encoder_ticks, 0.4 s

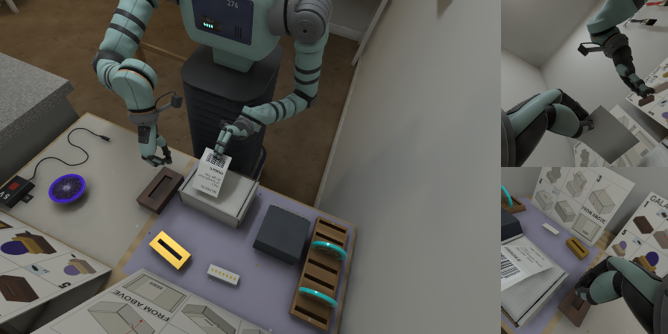R joints 59 16 -35 95 78 -117 103, 504 31 150, -26 30 -92, 96 5 -26, 0, tips 12 37 103, 18 44 106, 3 41 105. L joints -7 14 -25 125 81 27 -95, 448 146 163, 95 -7 -31, -31 2 -95, 0, tips 12 -37 103, 16 -44 105, 4 -45 105. Torso joints 249. Base. Camera 792 312 704, -54 -11 -84, -36 93 10
2723,2235,1646,3128,2935,717,3223,0,12,37,103,18,44,106,3,41,105,1973,2205,1761,3469,2972,2351,970,0,12,-37,103,16,-44,105,4,-45,105,249,0,0,2048

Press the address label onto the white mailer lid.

2800,2174,1585,2995,2889,815,3196,0,13,40,103,18,42,105,3,41,105,1980,2237,1736,3418,2856,2403,1083,0,16,-53,96,16,-32,99,4,-40,102,250,0,0,2048
